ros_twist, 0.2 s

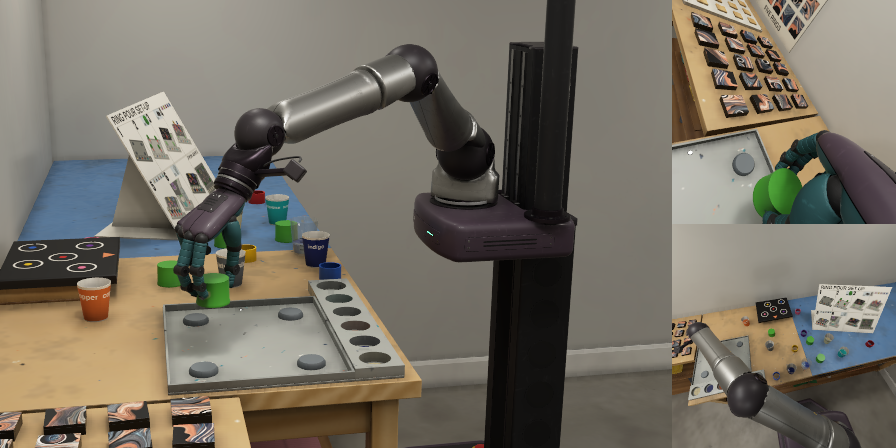R 614 509 955, 0 0 -100, 79 61 0, 42, tips 15 17 124, 24 74 126, 6 75 125, -10 43 56, -22 41 51. Base. Camera 698 1852 1399, -19 -95 -25, -98 19 1

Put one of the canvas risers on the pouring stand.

twist: {linear: {x: 0.001, y: -0.002, z: 0.000}, angular: {x: 0.00, y: 0.00, z: 0.00}}
gripper: {position: 0.027}
thumb: {thumb_x: 0.000, thumb_y: 0.000, thumb_z: 0.000}
index: {index_x: 0.000, index_y: 0.000, index_z: 0.000}
middle: {middle_x: 0.000, middle_y: 0.000, middle_z: 0.000}
ring: {ring_x: 0.000, ring_y: 0.000, ring_z: 0.000}
little: {little_x: 0.000, little_y: 0.000, little_z: 0.000}
cmd_vel: {linear: {x: 0.057, y: 0.117}, angular: {z: 0.01}}
